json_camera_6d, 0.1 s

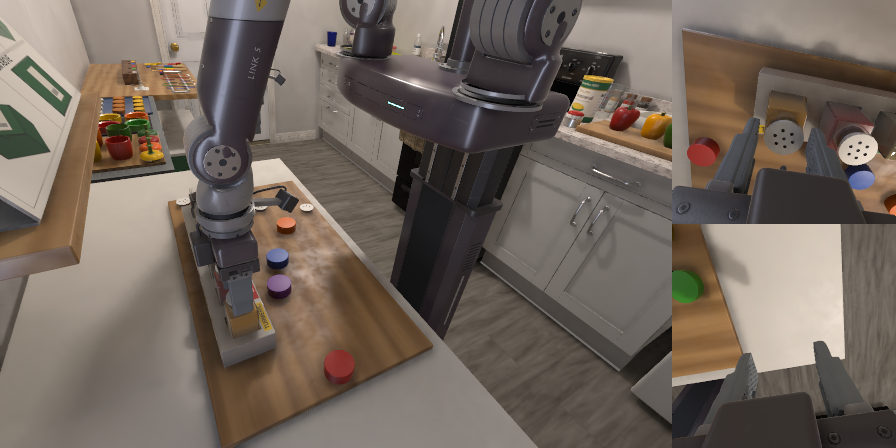R -250 -292 978, -8 82 57, -47 -53 70, 56. L -146 102 487, -7 82 57, -47 -53 71, 47. Base. Camera 495, 7 -82 -57
{"right": {"position": [-0.250, -0.292, 0.978], "rotation": [-0.879, 0.213, -0.426, -0.470, -0.533, 0.703], "gripper": 0.056}, "left": {"position": [-0.146, 0.102, 0.487], "rotation": [-0.878, 0.217, -0.427, -0.474, -0.527, 0.705], "gripper": 0.047}, "base": [0.000, 0.000, 0.000]}

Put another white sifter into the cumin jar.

{"right": {"position": [-0.242, -0.276, 0.976], "rotation": [-0.879, 0.213, -0.426, -0.470, -0.533, 0.703], "gripper": 0.053}, "left": {"position": [-0.144, 0.090, 0.479], "rotation": [-0.882, 0.214, -0.421, -0.466, -0.528, 0.709], "gripper": 0.047}, "base": [0.000, 0.000, 0.000]}
